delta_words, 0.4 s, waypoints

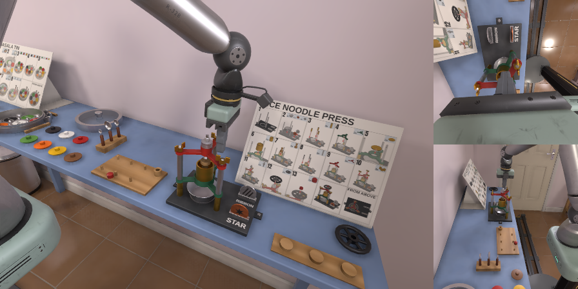R 36 286 467, 0 100 0, -36 0 -93, 0. Base. Camera 490, 5 51 86, 100 -9 0

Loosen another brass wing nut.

R up 30 away 4 ccw 4
